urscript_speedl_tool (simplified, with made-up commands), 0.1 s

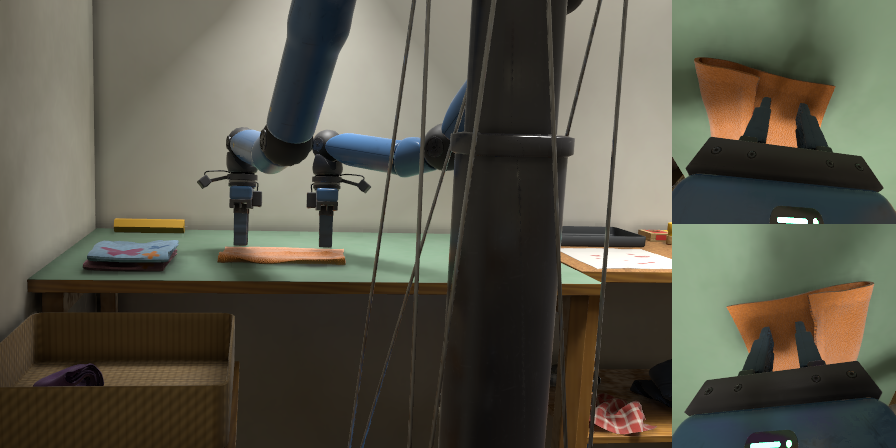R -15 290 1667, 1 99 -14, 5 -14 -99, 33. L -210 290 1657, 1 99 -14, -5 14 99, 37. Base. Camera 1102, 1 15 99, 100 -3 0

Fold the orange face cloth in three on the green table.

right: speedl(in_tool([0.002, -0.158, -0.031, 0.30, 0.02, 0.00]), a=5)
right: rq_move(138)
left: speedl(in_tool([0.007, 0.159, -0.032, -0.30, -0.01, 0.00]), a=5)
left: rq_move(141)
set_base([0.000, 0.000, 0.00])
